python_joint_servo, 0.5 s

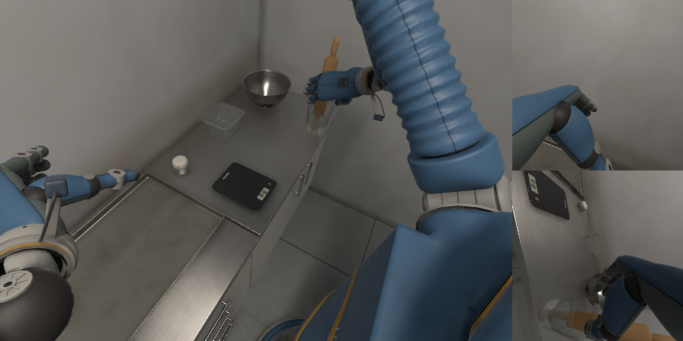R joints 135 13 -67 124 -57 68 -11, 442 -810 226, 26 -64 -72, 93 37 1, 80, tips 27 21 198, 37 127 200, 7 128 200, -22 128 194. L joints 137 38 50 126 28 40 -8, 700 15 444, 37 -79 -49, -92 -37 -10, 154, tips 26 17 196, 37 -167 199, 7 -168 200, -22 -169 194. Torso joints 324. Camera 246 127 828, 31 -57 -76, -86 -51 3
right.servo_j([2.359, 0.234, -1.171, 2.169, -0.990, 1.181, -0.191])
right.gripper.move(0.080)
right.move_thumb(0.027, 0.021, 0.198)
right.move_index(0.037, 0.127, 0.200)
right.move_middle(0.007, 0.128, 0.200)
right.move_ring(-0.022, 0.128, 0.194)
left.servo_j([2.390, 0.662, 0.874, 2.193, 0.488, 0.703, -0.142])
left.gripper.move(0.154)
left.move_thumb(0.026, 0.017, 0.196)
left.move_index(0.037, -0.167, 0.199)
left.move_middle(0.007, -0.168, 0.200)
left.move_ring(-0.022, -0.169, 0.194)
torso.move(0.324)

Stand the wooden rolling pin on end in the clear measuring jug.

right.servo_j([2.396, 0.172, -1.190, 2.251, -1.019, 1.185, -0.187])
right.gripper.move(0.081)
left.servo_j([2.389, 0.658, 0.875, 2.191, 0.489, 0.706, -0.141])
